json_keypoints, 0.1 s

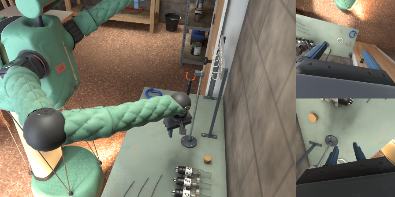R 787 -227 162, 0 20 -98, -84 -53 -11, 45. L 530 122 615, 0 0 -100, 0 100 0, 110. Camera 807 -1050 973, -15 78 -61, 98 21 3
{"right": {"points": [786.4, -250.9, 279.1, 814.1, -209.3, 165.2, 759.5, -244.1, 157.9]}, "left": {"points": [530.0, 121.9, 734.5, 529.6, 187.1, 614.6, 529.7, 57.1, 614.4]}}

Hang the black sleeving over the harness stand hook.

{"right": {"points": [762.0, -266.0, 308.6, 789.7, -224.3, 194.8, 735.1, -259.1, 187.4]}, "left": {"points": [529.1, 121.8, 734.8, 528.9, 187.0, 614.9, 529.0, 57.0, 614.7]}}
